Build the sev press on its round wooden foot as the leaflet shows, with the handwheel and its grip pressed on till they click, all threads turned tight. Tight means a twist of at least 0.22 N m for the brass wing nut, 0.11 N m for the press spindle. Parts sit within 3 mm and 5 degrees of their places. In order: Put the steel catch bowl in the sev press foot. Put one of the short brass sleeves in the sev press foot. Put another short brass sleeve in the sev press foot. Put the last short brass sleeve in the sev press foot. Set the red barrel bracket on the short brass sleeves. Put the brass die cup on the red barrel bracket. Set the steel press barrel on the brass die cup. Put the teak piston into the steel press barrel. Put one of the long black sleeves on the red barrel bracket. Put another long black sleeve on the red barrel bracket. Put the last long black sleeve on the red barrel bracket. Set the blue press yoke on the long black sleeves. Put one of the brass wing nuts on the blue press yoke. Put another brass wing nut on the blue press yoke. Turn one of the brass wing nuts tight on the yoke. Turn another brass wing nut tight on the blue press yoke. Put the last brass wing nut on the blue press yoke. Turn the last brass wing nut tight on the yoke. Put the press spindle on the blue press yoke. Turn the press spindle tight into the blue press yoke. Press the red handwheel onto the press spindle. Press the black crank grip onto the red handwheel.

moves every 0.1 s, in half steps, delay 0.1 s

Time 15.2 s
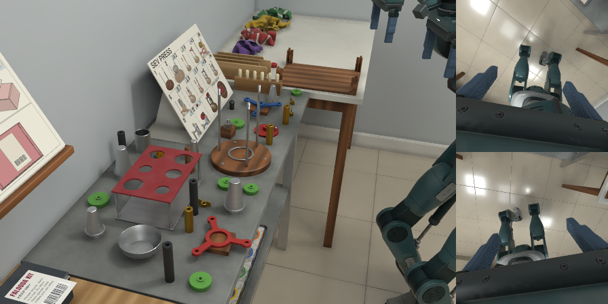C531 R610616600500600500492500600110e632575671 L628615536500600500492500600110e644570463

hold
R499506498497502495500 L493498496504496499500
R494514492490502489500 L484494492512490495500
R490524483481506478500 L465492483521480489500
R489532472471514468500 L448490472531468483500
R492530459465522460500 L437490463539460479500
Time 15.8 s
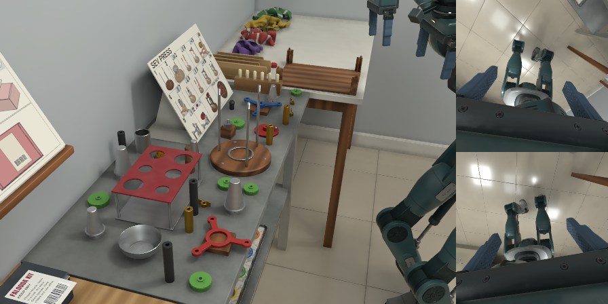C531 R608620597512599489497511599110e629578672 L622613533505599513481489597110e644574459

R495520447460528456500 L431492455545454477500e527560443
R497502441457532458500 L431494449548450475500e535558447
R497486439459536458500 L433494447548448475500
R494472438462540457500e496526509 L437494448545448477500
R489460439464540455500 L437494450544448476500
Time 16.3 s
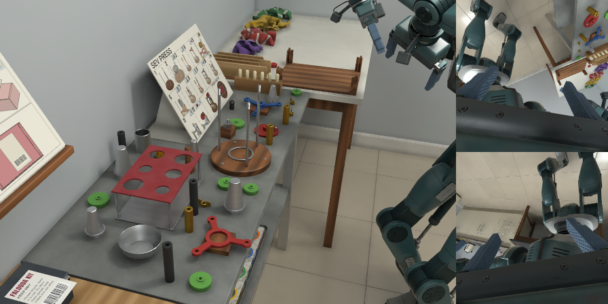C531 R607621582538575447536541584110e624590676 L603611520510581557435461566110e652590444

R486448445467540454500 L437488450545446477500
R480440449467540452500 L438482453547446479500
R475432454470540451500 L438474455547448479500
R470428459470538451500 L438466455549450480500
R462426463472536449500e499506502 L437458456551450480500
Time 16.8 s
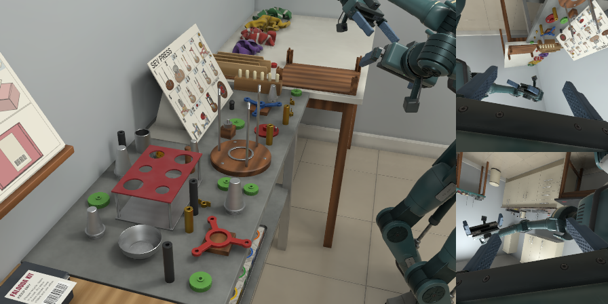C531 R601606568536536414581534548110e623596677 L586606507487548587407463506110e660602437

R458426470473536447500 L438450459551452478500
R454426478473534445500 L440440459555456479500
R448430484474532443500 L440434461557458480500e514506495
R442436491476530442500 L442432460558460478500e511500497
R438444498476530442500 L444428460560464477500
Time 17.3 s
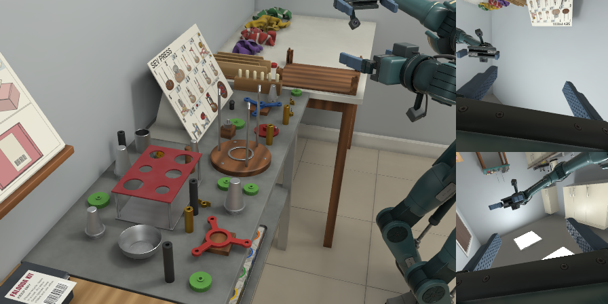C531 R588586561513498401599493513110e623598678 L569590495453507588411494454110e665607435

R435452503476528442500 L447432457562468475500
R431462509476526442500 L449440451562470477500
R430468515477526440500 L451446442562470475500
R431478519477526440500 L455456436563472473500
R430486523477526440500 L458466431563472473500
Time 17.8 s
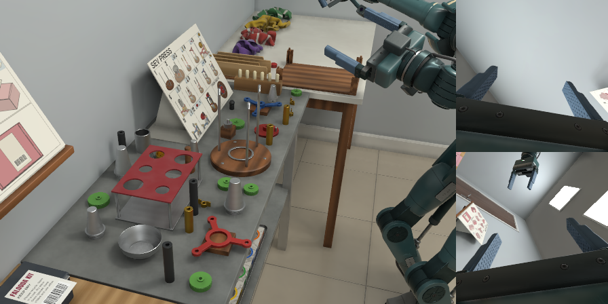C531 R569574563479478405580441496110e622601678 L554573481427476564433547442110e666608434

R429496527477524440500 L461480428563474473500
R432506530477524440500 L464490424563476473500
R436516533477526440500 L467502421565476474500
R439524534477526440500 L473512422565476474500
R441534534477524440500e487540493 L475524423563476471500
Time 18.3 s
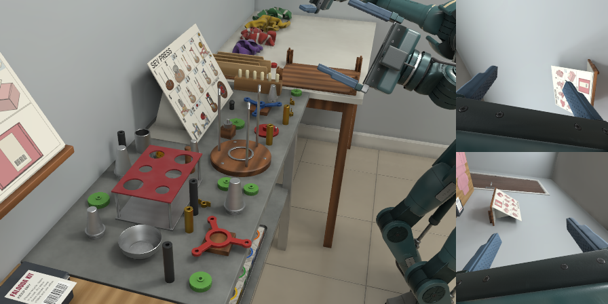C531 R550576571444480420533406500110e620607677 L544570461408470526463589474110e666609434

R447542536479524441500 L480534426563476471500
R453550537479526439500 L485546430563474471500
R463554540479526439500 L493556434563474471500
R471562540479526441500 L499564440562474471500
R480568538480528441500 L506572448562474471500
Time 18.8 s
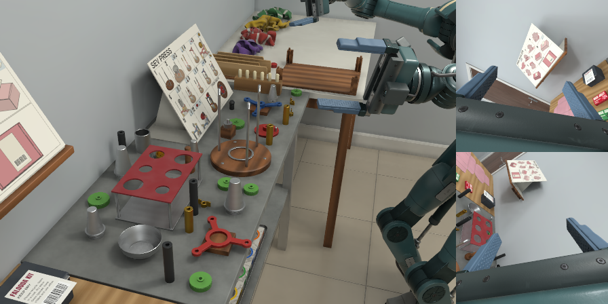C531 R538589582422505438478405520110e618614676 L540583441401492490490596527110e665611434

R486574536481530439500 L512578456562474469500
R497578536483530440500 L518584463560472468500
R509580537485530440500 L526588474558472468500
R521580539487530439500 L535590484557470465500
R530580537489532439500e502492501 L546590491556468461500
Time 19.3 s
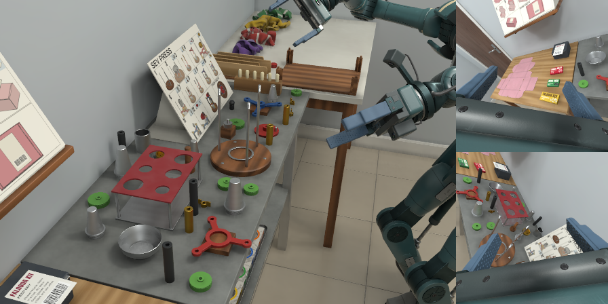C531 R537611592420543457440435547110e618616676 L545606431410533472501566575110e665611434

R540578537492534438500e503488503 L553590502554468460500
R552576537494534438500 L561588510552468460500
R563570537497534439500 L571582521551468456500
R573564538502534438500 L582574528548468453500
R580558540506534439500 L590566534544466450500e500494500
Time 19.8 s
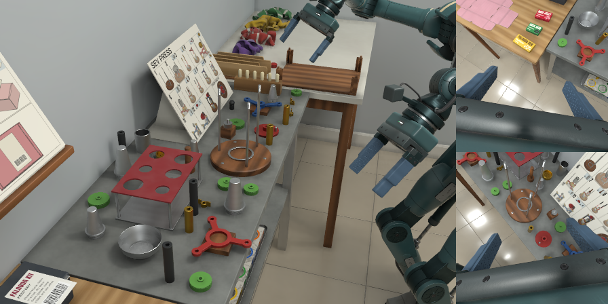C531 R552631602446581476434477572110e618614676 L563629434441577477491522597110e665612434

R589550540510534440500 L597556540541466447500e502490501
R593538541513530443500 L598542543535470447500
R589526538516526448500 L597530540528474448500
R572512532513522458500e504478501 L581516532521480458500
R548506521510514472500e507470504 L555506521514488471500
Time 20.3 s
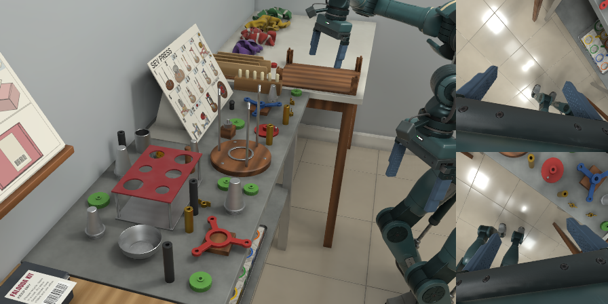C531 R576642613490599496453499588110e619613676 L589641444489599495467501594110e665611434

R528502512506506485500e504480501 L530502512507494483500
R511502505504502493500 L511500505
L502500501501500498500
hold
L498500499
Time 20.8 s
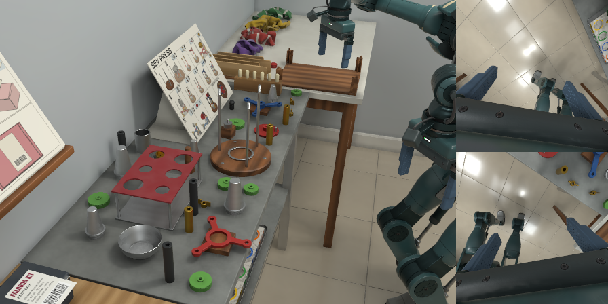C531 R581642616500600500457500590110e620609677 L595642446500600500463500593110e665611434

B503501497
B510504491
B519508482
B528512473
B537516465
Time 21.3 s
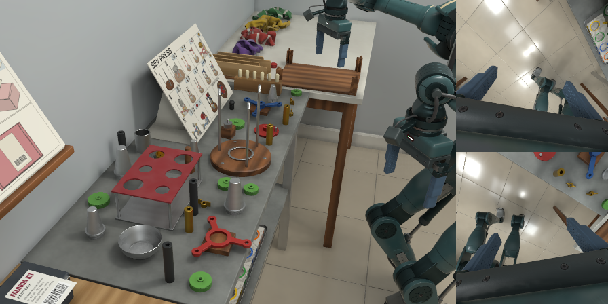C531 R578642617500600500461500592110e619608677 L585642447500600500467500594110e657611433

R498500499 B545518458
B552520452
B557522448
B559523445
B561523443
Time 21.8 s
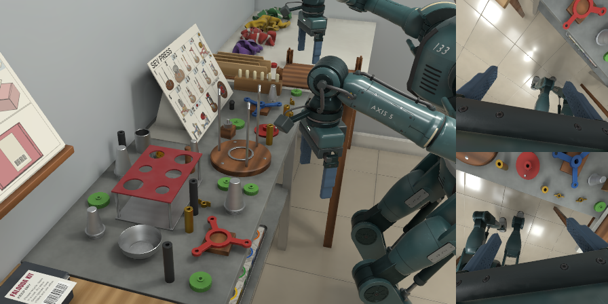C531 R561642624500600500478500598110e613608676 L538642456500600500484500599110e610611429

B561523443
B560523444
B557522446
B553521450
B547519456
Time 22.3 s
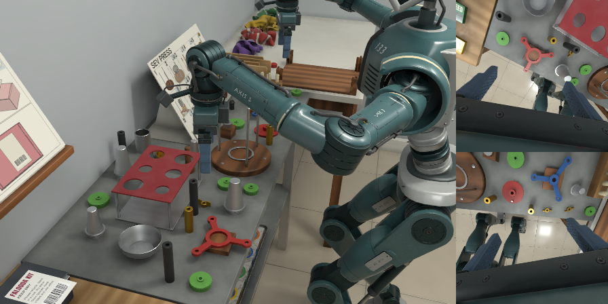C531 R544642638500600500499500600110e605608677 L485642478500600500506500600110e549611437

B540516462
B532513469
B523510478
B514506487
hold
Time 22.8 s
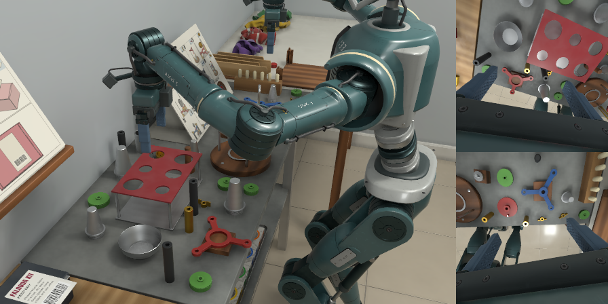C531 R535642647500600500511500599110e601608678 L457642496500600500518500598110e512611448

hold
hold
hold
hold
hold
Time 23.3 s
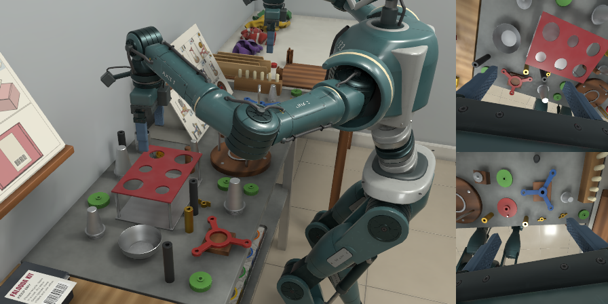C531 R535642647500600500512500599110e600608679 L457642496500600500518500598110e510611449

R500500500
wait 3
L498508493500496500500
L494520484500492500500
L487540470500486500500
L482558458500480500500
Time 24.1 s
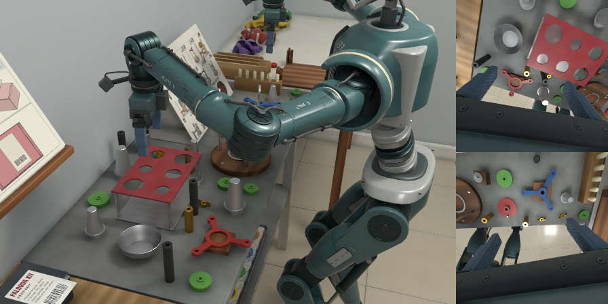C531 R535642647500600500512500599110e600608679 L456645494500600500514500599110e511612448

L480572449500476500500
L479578445500474500500
L478582442500472500500
L479584447500474500500
L483588456500480500500
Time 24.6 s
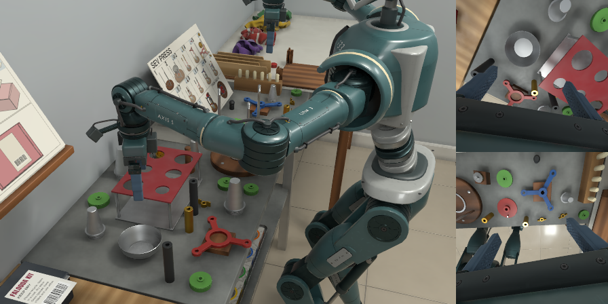C531 R535642647500600500512500599110e600608679 L450666479500600500489500599110e515616443

L486592465499484502500
L491588479499490502500
L497578489500494500500
L499556496
L500534500
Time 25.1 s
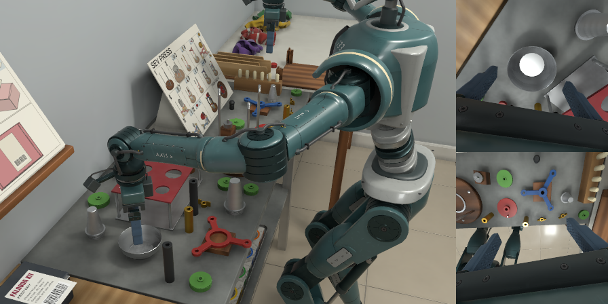C531 R535642647500600500512500599110e600608679 L448689473501600500478500598110e516620443

hold
L500504500
hold
L500500500
L499500502
L499510502
L499522502
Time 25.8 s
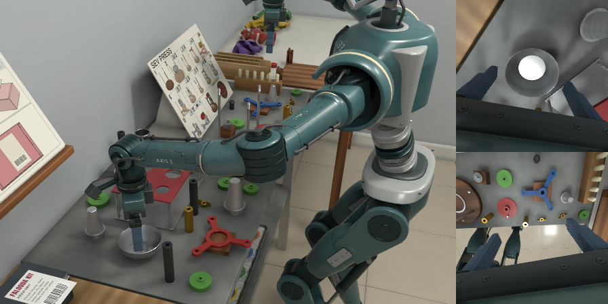C531 R535642647500600500512500599110e600608679 L448692473500600500478500598110e515621444

L502532501498502499500
L502534501e495500505
L500526500
L498516499
L500510500
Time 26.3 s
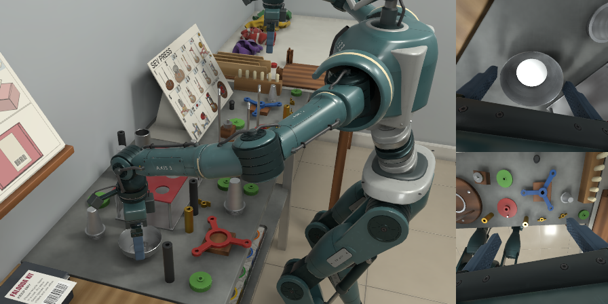C531 R535642647500600500512500599110e600609679 L448700473501600499479501598110e514622445

hold
hold
L500500500500500500487
hold
hold
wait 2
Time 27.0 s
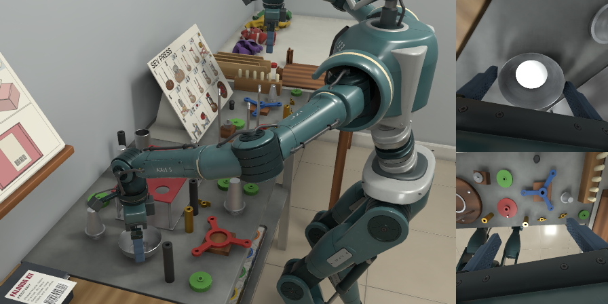C531 R535642647500600500512500599110e600609679 L448701473501600499479501598106e513622446

hold
hold
L500500500500500500494
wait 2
L500486500
L500474500
L500462500
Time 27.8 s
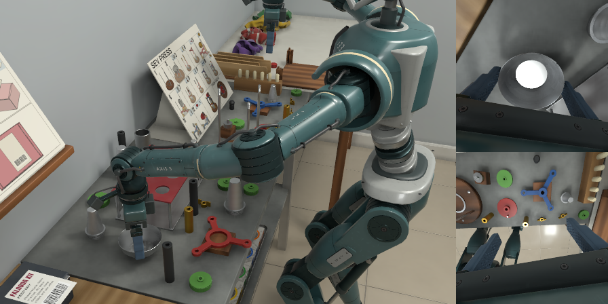C531 R535642647500600500512500599110e600609679 L448699473501600499479501598100e514622445

L500456500
L500446500
L499434502
L504418507
L512408518500502500500
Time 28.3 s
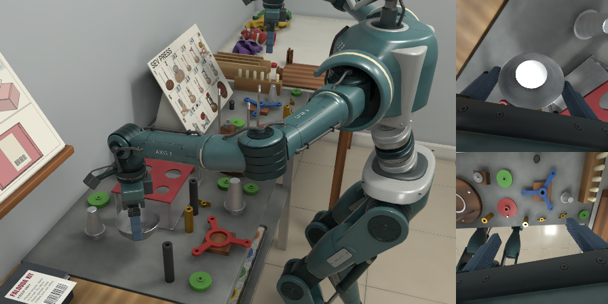C531 R535642647500600500512500599110e600609679 L448684473500600499479501598100e516620443

L526418542500506500500
L540434568500510500500
L546450583500512500500
L552462586501512498500
L553464589501514498500e486490515
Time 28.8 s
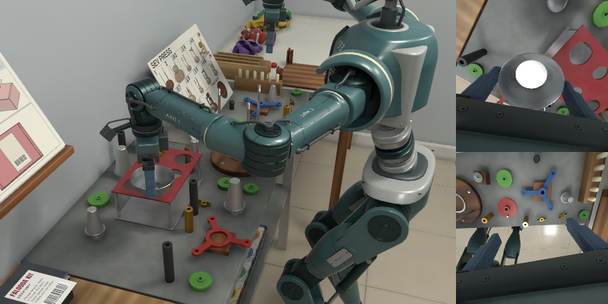C531 R535642647500600500512500599110e600609679 L457665489499600499487501599100e516617443

L553464589501514498500e480486520
L555464591501512498500e472486528
L553464589501512498500
L551464588502514501500
L553464589502514501500
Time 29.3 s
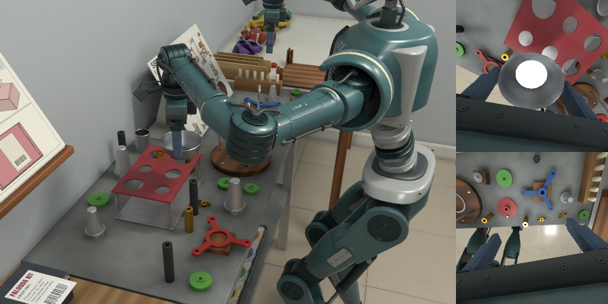C531 R535642647500600500512500599110e600609679 L472655513500600499499501600100e510614449

L553462589501512498500
L551462588501512498500e459478562
L553464590500514500500e462470564
L553464589500514500500
L554464587501512498500
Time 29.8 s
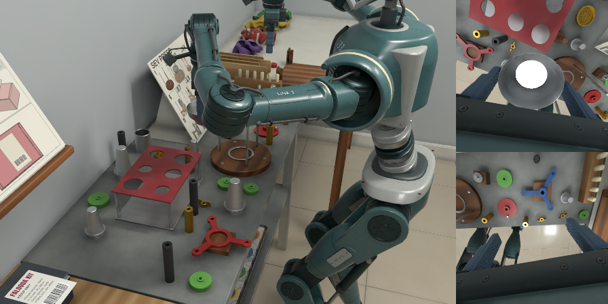C531 R535642647500600500512500599110e600609679 L487645538499600499512501599100e499608464

L552464586501512498500
L551462588500514500500e477468587
L553464589502514501500e490448586
L552466586502512499500e498446584
L549474581501512498500e500464585
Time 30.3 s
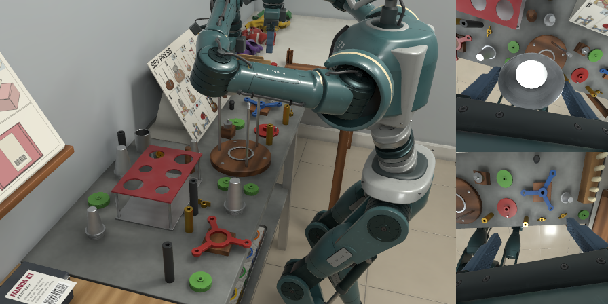C531 R535642647500600500512500599110e600608679 L502635562500600499524501597100e492598488

L538504566500510500500
L527532546502506501500
L513540522
L505532505500502500500
L500518500
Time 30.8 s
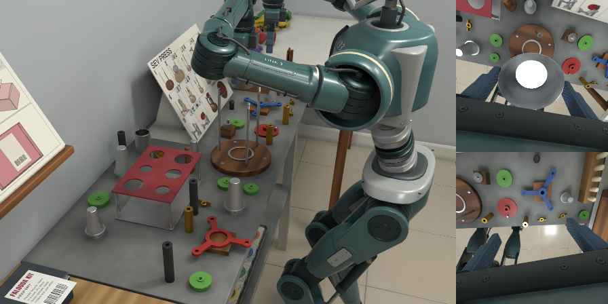C531 R535642647500600500512500599110e600608679 L510639575500600499531501595100e492596504

hold
hold
hold
L501510498
L501526496
L499548498
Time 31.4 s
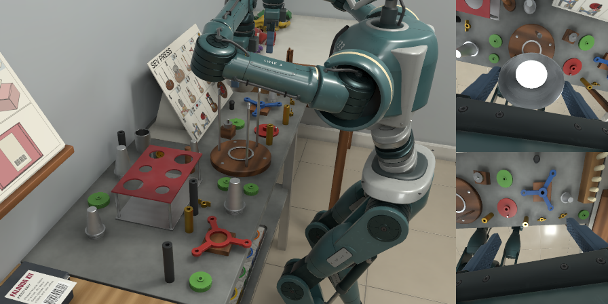C531 R535642647500600500512500599110e600608679 L510641575500600499531501595100e491597504

L500566500
L500578500
L500582500e494534498
L501584498
L501584498
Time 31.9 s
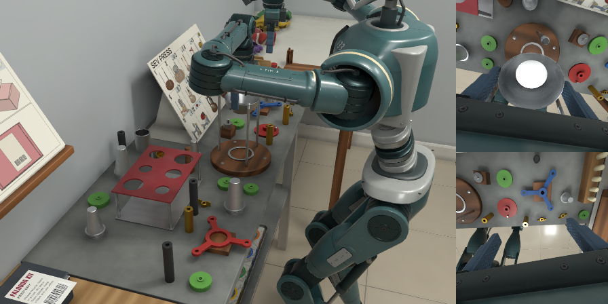C531 R535642647500600500512500599110e600608679 L510660575500600499531501595100e490606503

L500582500
L500582500
L500580500
L500572500e500530506
L500554500
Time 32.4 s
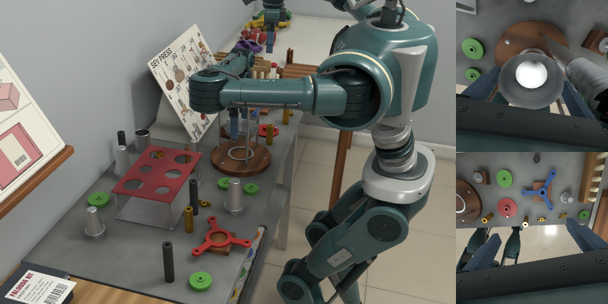C531 R535642647500600500512500599110e600608679 L510683575500600499531501595100e489618504

L500532500
L500516500
L500504500
hold
hold
L500504500
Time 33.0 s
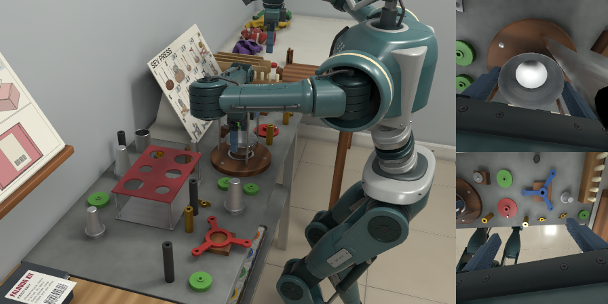C531 R535642647500600500512500599110e600609679 L510691575500600499531501595100e489622504

L499512502
L501516502
L502514501
L500512500
L498510499
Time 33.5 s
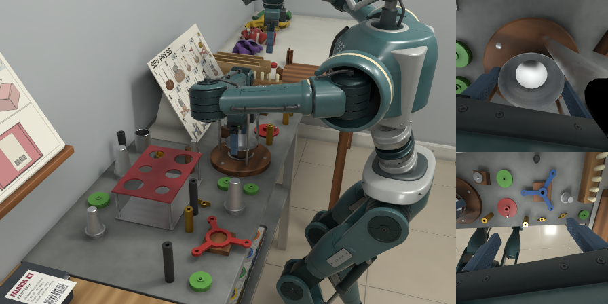C531 R535642647500600500512500599110e600609679 L510695575500600499531501595100e489623505

L500506500
hold
hold
L500500500500500500510
hold
hold
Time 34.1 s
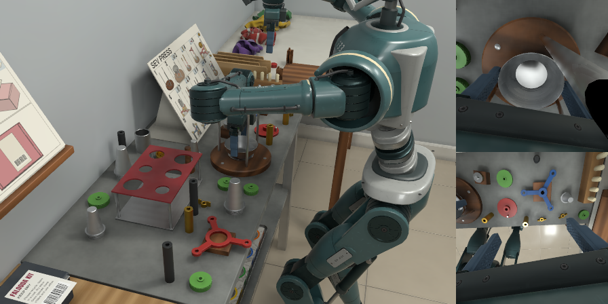C531 R535642647500600500512500599110e600609679 L510696575500600499531501595100e489624505

hold
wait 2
L500498500
L500488500
R501502498500500500460 L498472499500500500460
R501508490499494502460 L498450499500500500460
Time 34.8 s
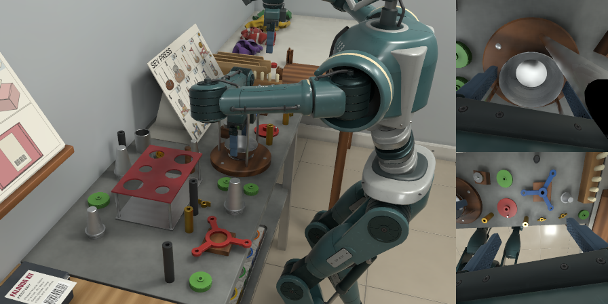C531 R535642647500600500512500599110e600609679 L510694575500600499531501595110e489624505

R499518479499488502460 L500428500500500500460
R499536458501478504460 L500410500500500500460e500452494
R497554439500468506460 L500402500500500500460e501448496
R499566427500462508460 L500396500500500500460e503448497
R499570419497458510466 L500394500500500500468e505448497
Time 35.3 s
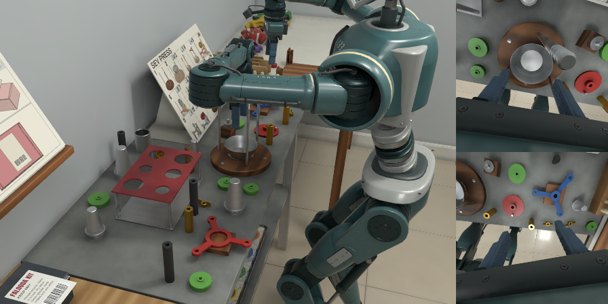C531 R535652636496600500492500600069e598611678 L510671575500600499531501595068e489613503

R497572417498458508500 L499396496e507448496
R497572417498458508500 L495400488e508450486
R498570415496456509500 L486424467500502500500
R499568417494458509500 L478454442500506500500
R500564423494462507500 L469490421499508498500
